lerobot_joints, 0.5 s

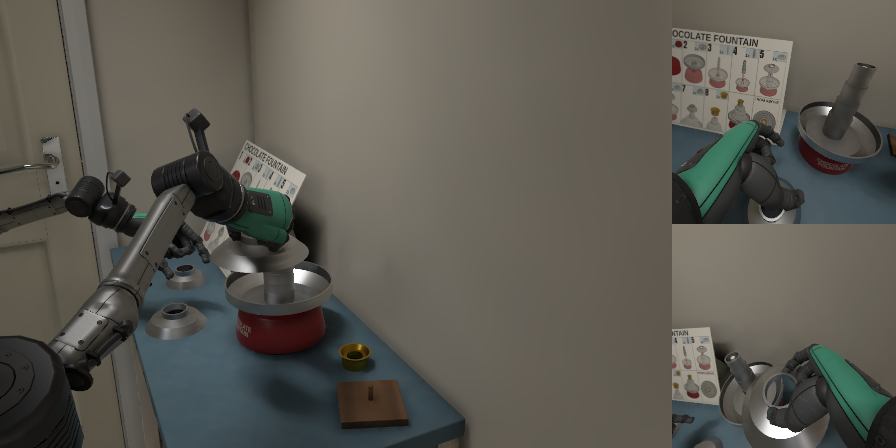R joints 78 50 -60 109 -121 57 -93, 589 -63 266, 14 69 -71, 98 -21 -1, 34, tips 15 13 124, 16 78 125, 6 45 63, -10 42 56, -22 42 51. L joints 18 52 -15 125 36 -59 79, 532 190 128, 28 -59 -76, -91 -42 -1, 48, tips 16 -4 124, 15 -90 125, 7 -43 74, -10 -40 66, -21 -39 60. Torso joints 222. Base. Camera 302 -835 567, 45 83 -33, 88 -48 0
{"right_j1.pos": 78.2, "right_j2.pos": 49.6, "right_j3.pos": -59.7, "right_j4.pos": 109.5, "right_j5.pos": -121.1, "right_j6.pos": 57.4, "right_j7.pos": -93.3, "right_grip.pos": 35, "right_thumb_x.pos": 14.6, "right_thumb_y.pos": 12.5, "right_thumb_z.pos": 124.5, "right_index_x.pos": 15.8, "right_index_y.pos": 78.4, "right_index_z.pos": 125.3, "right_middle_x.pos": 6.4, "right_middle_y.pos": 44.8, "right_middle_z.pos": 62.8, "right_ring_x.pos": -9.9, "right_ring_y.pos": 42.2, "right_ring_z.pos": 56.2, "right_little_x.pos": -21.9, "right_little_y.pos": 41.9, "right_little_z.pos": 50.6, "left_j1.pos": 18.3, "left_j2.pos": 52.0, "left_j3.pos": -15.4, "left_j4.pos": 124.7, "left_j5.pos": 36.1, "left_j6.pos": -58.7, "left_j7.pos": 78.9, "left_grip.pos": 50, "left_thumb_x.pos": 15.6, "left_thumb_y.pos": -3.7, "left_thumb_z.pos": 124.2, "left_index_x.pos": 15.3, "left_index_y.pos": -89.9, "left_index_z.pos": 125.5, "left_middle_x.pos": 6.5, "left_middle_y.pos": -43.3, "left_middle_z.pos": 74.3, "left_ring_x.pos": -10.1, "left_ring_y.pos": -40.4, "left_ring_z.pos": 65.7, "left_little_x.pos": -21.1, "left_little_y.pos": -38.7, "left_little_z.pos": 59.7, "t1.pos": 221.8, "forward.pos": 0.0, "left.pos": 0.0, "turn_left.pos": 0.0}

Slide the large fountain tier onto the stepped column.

{"right_j1.pos": 88.8, "right_j2.pos": 28.1, "right_j3.pos": -62.4, "right_j4.pos": 89.1, "right_j5.pos": -123.7, "right_j6.pos": 62.5, "right_j7.pos": -93.7, "right_grip.pos": 20, "right_thumb_x.pos": 16.9, "right_thumb_y.pos": 39.9, "right_thumb_z.pos": 119.4, "right_index_x.pos": 17.4, "right_index_y.pos": 53.2, "right_index_z.pos": 119.8, "right_middle_x.pos": 6.4, "right_middle_y.pos": 44.8, "right_middle_z.pos": 62.7, "right_ring_x.pos": -10.0, "right_ring_y.pos": 42.4, "right_ring_z.pos": 56.1, "right_little_x.pos": -21.4, "right_little_y.pos": 41.5, "right_little_z.pos": 50.9, "left_j1.pos": 2.5, "left_j2.pos": 54.8, "left_j3.pos": -10.7, "left_j4.pos": 125.1, "left_j5.pos": 31.9, "left_j6.pos": -45.6, "left_j7.pos": 80.7, "left_grip.pos": 50, "left_thumb_x.pos": 15.5, "left_thumb_y.pos": -4.3, "left_thumb_z.pos": 124.2, "left_index_x.pos": 15.4, "left_index_y.pos": -89.7, "left_index_z.pos": 125.4, "left_middle_x.pos": 6.6, "left_middle_y.pos": -43.3, "left_middle_z.pos": 74.4, "left_ring_x.pos": -10.1, "left_ring_y.pos": -40.6, "left_ring_z.pos": 65.2, "left_little_x.pos": -20.8, "left_little_y.pos": -38.6, "left_little_z.pos": 59.7, "t1.pos": 221.7, "forward.pos": -0.1, "left.pos": 0.0, "turn_left.pos": 0.0}
